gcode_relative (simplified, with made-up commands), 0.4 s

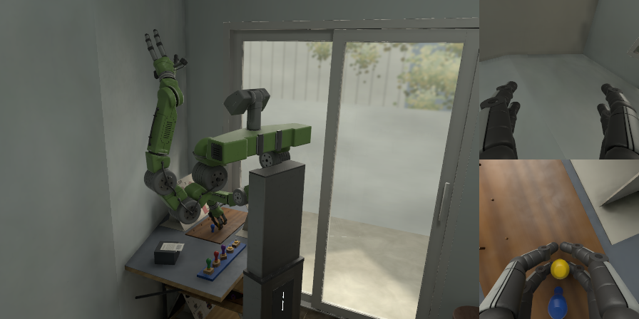R 583 -286 41, 0 -39 -92, -100 2 -1, 1, tips 18 -8 146, 18 9 147, -18 15 149, -18 -13 148. L 263 287 1101, 66 -31 68, 26 -76 -60, 126, tips 18 74 147, 18 -74 147, -18 -74 147, -18 74 147. Base. Camera -1061 1103 1099, 70 -66 -28, -68 -73 2

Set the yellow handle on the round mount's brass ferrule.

T1 G91 G1 X-20.8 Y11.4 Z39.3 A0.0 B0.0 C0.0 S0.6
T1 M100 (ring) 0.0 2.7 -1.8
T2 G91 G1 X0.5 Y-0.1 Z0.0
